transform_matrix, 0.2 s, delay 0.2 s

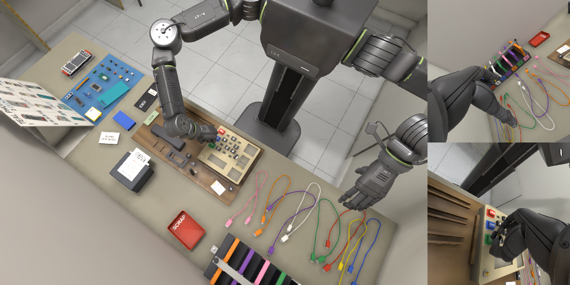R 466 -117 899, 11 18 -98, -87 50 0, 5, tips 15 25 91, 15 49 92, 5 37 54, -9 35 48, -18 35 44. L 423 332 1130, 0 0 -100, -100 0 0, 81, tips 13 10 103, 18 -89 104, 3 -90 105, -11 -90 102, -24 -88 86. Base. Camera 711 111 1738, -28 -23 -93, -58 81 -3
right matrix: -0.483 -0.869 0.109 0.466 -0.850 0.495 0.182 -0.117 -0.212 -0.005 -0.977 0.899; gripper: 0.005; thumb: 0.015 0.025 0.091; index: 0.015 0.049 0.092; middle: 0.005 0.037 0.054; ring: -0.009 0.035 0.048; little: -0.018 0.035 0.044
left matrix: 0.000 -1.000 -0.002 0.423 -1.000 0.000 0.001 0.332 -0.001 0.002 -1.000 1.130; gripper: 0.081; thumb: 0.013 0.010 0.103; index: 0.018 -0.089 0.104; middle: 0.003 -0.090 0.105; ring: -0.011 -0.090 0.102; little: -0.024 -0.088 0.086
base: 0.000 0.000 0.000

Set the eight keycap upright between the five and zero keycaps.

right matrix: -0.020 -1.000 0.004 0.417 -0.978 0.021 0.210 -0.045 -0.210 0.000 -0.978 0.892; gripper: 0.000; thumb: 0.015 0.029 0.088; index: 0.016 0.045 0.091; middle: 0.005 0.037 0.055; ring: -0.009 0.035 0.049
left matrix: 0.000 -1.000 -0.002 0.423 -1.000 0.000 -0.001 0.333 0.001 0.002 -1.000 1.130
